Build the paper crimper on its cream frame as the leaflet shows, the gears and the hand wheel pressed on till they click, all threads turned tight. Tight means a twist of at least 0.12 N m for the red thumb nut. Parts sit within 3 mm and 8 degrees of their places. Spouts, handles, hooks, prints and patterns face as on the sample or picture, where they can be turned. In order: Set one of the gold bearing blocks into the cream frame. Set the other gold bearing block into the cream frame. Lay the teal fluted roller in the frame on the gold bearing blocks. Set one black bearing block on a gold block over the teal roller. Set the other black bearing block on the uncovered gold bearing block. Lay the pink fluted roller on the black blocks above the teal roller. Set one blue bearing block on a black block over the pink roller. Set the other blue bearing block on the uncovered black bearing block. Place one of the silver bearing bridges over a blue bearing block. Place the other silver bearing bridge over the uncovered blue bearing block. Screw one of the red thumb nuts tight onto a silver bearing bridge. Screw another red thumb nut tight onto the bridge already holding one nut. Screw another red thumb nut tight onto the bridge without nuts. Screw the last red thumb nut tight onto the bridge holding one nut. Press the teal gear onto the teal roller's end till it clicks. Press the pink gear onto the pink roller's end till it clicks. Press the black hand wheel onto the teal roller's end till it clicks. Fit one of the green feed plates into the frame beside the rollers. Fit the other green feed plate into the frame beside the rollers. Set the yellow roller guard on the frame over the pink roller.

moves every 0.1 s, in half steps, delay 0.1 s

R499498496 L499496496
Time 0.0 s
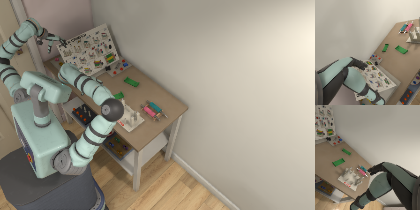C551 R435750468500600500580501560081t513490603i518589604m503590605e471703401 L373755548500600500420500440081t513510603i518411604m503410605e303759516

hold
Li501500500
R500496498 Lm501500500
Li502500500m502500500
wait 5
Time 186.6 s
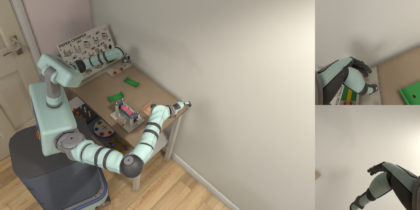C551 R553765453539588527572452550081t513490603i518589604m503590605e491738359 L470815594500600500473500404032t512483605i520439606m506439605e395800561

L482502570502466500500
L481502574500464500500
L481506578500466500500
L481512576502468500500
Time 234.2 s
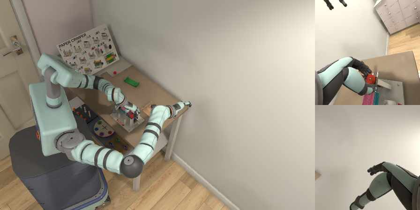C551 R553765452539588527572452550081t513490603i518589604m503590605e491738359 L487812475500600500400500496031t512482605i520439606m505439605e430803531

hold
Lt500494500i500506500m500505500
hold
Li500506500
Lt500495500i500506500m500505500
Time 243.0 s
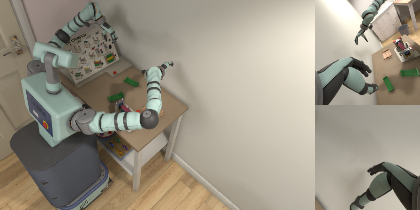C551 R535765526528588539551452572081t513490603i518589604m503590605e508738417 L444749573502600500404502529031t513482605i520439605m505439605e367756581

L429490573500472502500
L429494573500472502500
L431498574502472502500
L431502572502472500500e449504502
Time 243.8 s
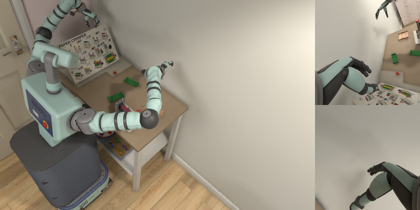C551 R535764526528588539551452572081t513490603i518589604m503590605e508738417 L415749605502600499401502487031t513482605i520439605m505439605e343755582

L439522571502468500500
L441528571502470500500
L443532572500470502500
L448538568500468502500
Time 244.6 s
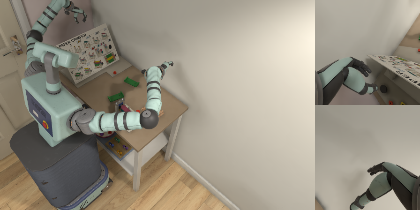C551 R535765526528588539551452572081t513490603i518589604m503590605e508738417 L388767638501600500420501440031t513482605i520439605m505439605e329764579

L469580550502472502500
L476584545502472500500
L482590537500474500500
L485596530500474500500
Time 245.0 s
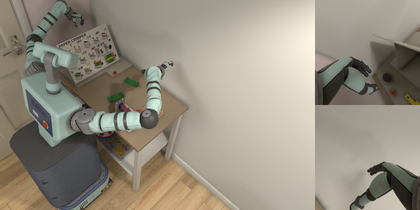C551 R535765526528588539551452572081t513490603i518589604m503590605e508738417 L382783649500600500433500426031t513482605i520439605m505439605e327770578

L488598522502476500500
L491598515502478500500
L494600509500478500500
L497596506500482500500
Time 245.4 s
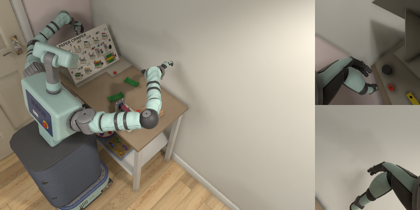C551 R535765526528588539551452572081t513490603i518589604m503590605e508738417 L379806655500600500448500415031t513482605i520439605m505439605e326780576

L498586502502486500500
L498570498502492500500
L501552496
L501526496
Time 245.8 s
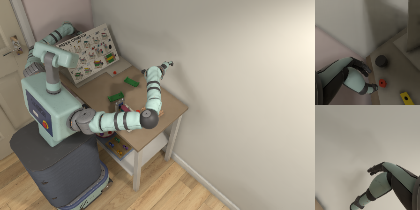C551 R535765526528588539551452572081t513490603i518589604m503590605e508738417 L378827656500600500457500410031t513482605i520439605m505439605e326790574

L501506496
hold
hold
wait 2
L500492498
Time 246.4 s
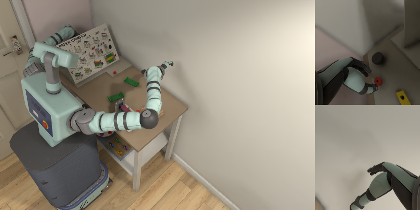C551 R535765526528588539551452572081t513490603i518589604m503590605e508738417 L378830656500600500457500410031t513482605i520439605m505439605e327790574

L503492496
hold
hold
hold
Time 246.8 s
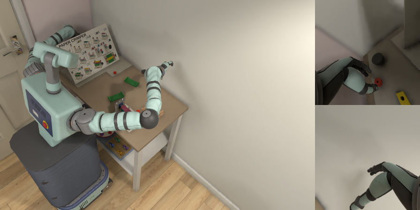C551 R535765526528588539551452572081t513490603i518589604m503590605e508738417 L379829656500600500457500410031t513482605i520439605m505439605e327790574

L498508498500498500500
L498520498
L498526498
L498526498
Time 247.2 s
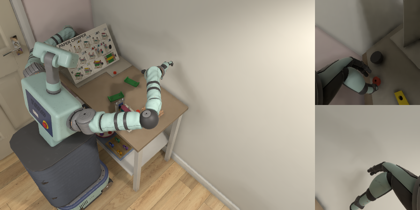C551 R535765526528588539551452572081t513490603i518589604m503590605e508738417 L379833656500600500458500409031t513482605i520439605m505439605e327791574

L498522498
L498516498500500500500
L500508498
L501500496
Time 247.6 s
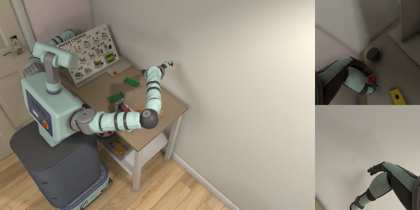C551 R535765526528588539551452572081t513490603i518589604m503590605e508738417 L379838656500600500458500409031t513482605i520439605m505439605e328794573

hold
hold
Lt500496500i500503500m500503500
Lt500493500i500505500m500505500
Lm500505500
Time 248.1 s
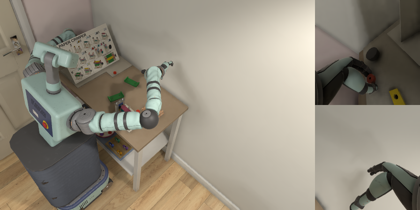C551 R535765526528588539551452572081t513490603i518589604m503590605e508738417 L379838656500600500458500409028t513481605i520440605m505440606e328794573

Lt500494500i500505500m500506500
Lt500494500i500505500m500506500
Lt499499500i500505500m500503500
Lt500496499i500501500m500502499
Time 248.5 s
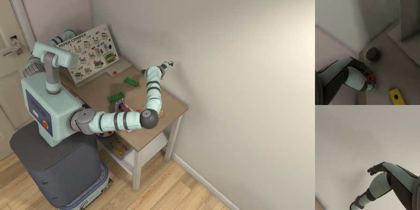C551 R535765526528588539551452572081t513490603i518589604m503590605e508738417 L379838656500600500458500409018t513476605i520445606m505446606e328794573

Lt500491497i500502499m500503498
Lt501486496i499503499m500505498
Lt501487496i499505498
Li499506498m500507497
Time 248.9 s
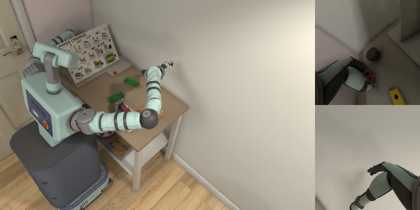C551 R535765526528588539551452572081t513490603i518589604m503590605e508738417 L379838656500600500458500409016t513474605i520445606m505446606e328794573

hold
hold
L498468498500502500500
L500436498500504500500
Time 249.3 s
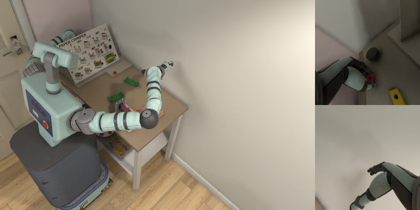C551 R535765526528588539551452572081t513490603i518589604m503590605e508738417 L379837656500600500458500409016t513474605i520445605m505446605e328794573

L501414496500508500500
L501402494500512500500
L501398492500514500500
L504394489500516500500
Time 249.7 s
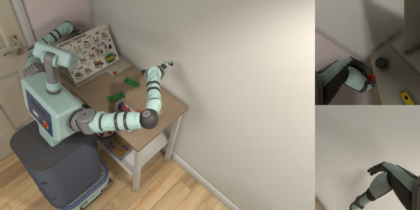C551 R535765526528588539551452572081t513490603i518589604m503590605e508738417 L379816655500600500450500413016t513474605i520445605m505446605e326784575

L507394483498518500500
L508396477498520502500
L511398471500520502500
L516400466500520500500
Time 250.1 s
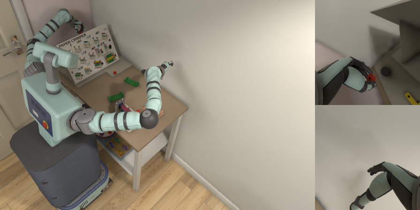C551 R535765526528588539551452572081t513490603i518589604m503590605e508738417 L381796652499600499439499420016t513474605i520445605m505446605e326776577

L519404459498522500500
L522410451498522500500
L527416446498522500500
L531422438500524502500
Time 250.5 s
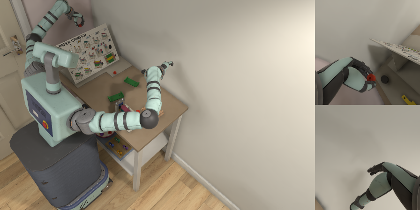C551 R535765526528588539551452572081t513490603i518589604m503590605e508738417 L386776642499600499427499432016t513474605i520445605m505446605e327767578

L534430431500524502500
L539436425498524500500
L541444424498524500500
L544452420498526500500
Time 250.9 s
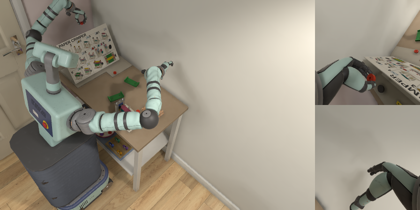C551 R535765526528588539551452572081t513490603i518589604m503590605e508738417 L394761627498600499416498446016t513474605i520445605m505446605e329760579

L545460416498526500500e523488506
L547466413498526500500e525490506
L550472411498526500500e529490507
L550478411498526500500
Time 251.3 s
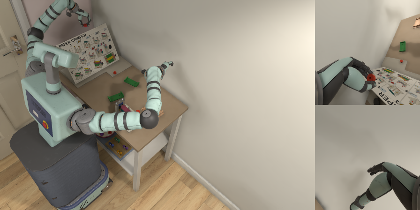C551 R535765526528588539551452572081t513490603i518589604m503590605e508738417 L404753609497600500407497464016t513474605i520445605m505446605e332756580

L550484411498526500500
L550490411498526500500
L550494409498526498500
L552496409498528498500e549508508
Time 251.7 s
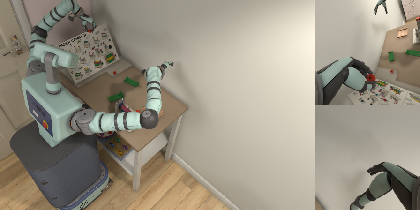C551 R535765526528588539551452572081t513490603i518589604m503590605e508738417 L415750590496600501402496483016t513474605i520445605m505446605e338753581

L553500412498528500500e558510508
L553504412498526500500t502488497m500506498e558510506
L551508411498526498500e562508502
L551510411498526498500e565514501
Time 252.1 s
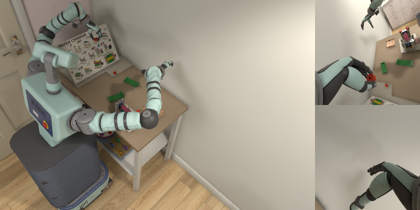C551 R535765526528588539551452572081t513490603i518589604m503590605e508738417 L428751568497600501400497506016t514474605i520445605m505446605e353754582

L551514411498524498500e567514497
L551516413498524498500e570516494
L551520415498526500500e577520489
L550524417498524500500
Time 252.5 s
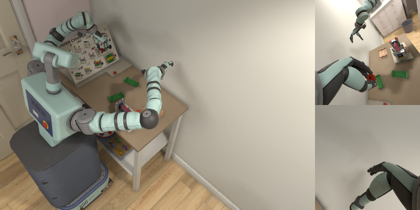C551 R535765526528588539551452572081t513490603i518589604m503590605e508738417 L439755552498600501403497523016t514474605i520445605m505446605e364755582

L550526417498524498500
L550530419498524498500
L550536421498522498500e574540470
L549540423498522498500e575546464
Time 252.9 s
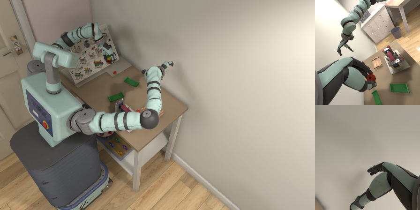C551 R535765525528588539551452572081t513490603i518589604m503590605e508738417 L451762534498600501409498541016t514474605i520445605m505446605e381760577

L549546427498522498500e567548461
L548552431498520498500e560552457
L543560436498520498500e550558456
L540570444498518498500e540566456
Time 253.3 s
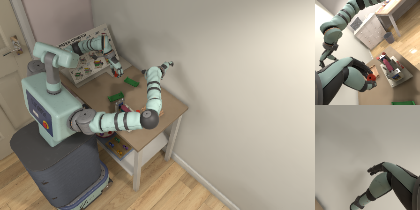C551 R535765525528588539551452572081t513490603i518589604m503590605e508738417 L464775516499600500418499557016t514474605i520445605m505446605e399772566

L534580457498518498500e527574458
L525588470500516498500e515578462
L515586482500514498500e499576469
L506580491500512498500e490568476
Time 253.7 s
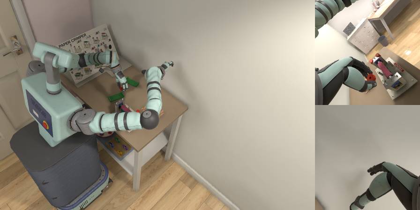C551 R535765525528588539551452572081t513490603i518589604m503590605e508738417 L470795508499600500426499567016t514474605i520445605m505446605e402788558

L499566496e485556483
L496550499e486542487
L496526499
hold
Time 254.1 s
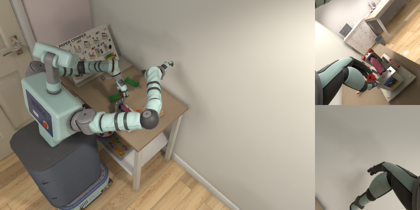C551 R535765525528588539551452572081t513490603i518589604m503590605e508738417 L471806508500600500427500569016t514474605i520445605m505446605e400797556

L498498502
hold
Lt500488496
L498500502498500500500
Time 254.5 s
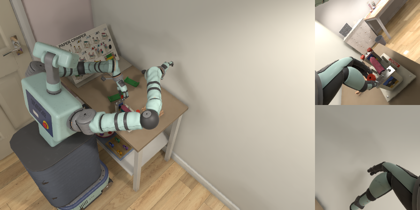C551 R535765525528588539551452572081t513490603i518589604m503590605e508738417 L471807508500600500427500569016t514474605i520445605m505446605e399798555

L497502504
L497502506
L497502506498500500500
L498504502
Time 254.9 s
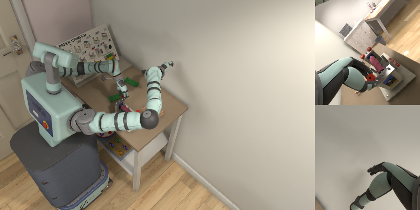C551 R535765525528588539551452572081t513490603i518589604m503590605e508738417 L471808509500600499427501569016t514474605i520445605m505446605e399798555

L498506500
L498508500
L496508499
L496506499
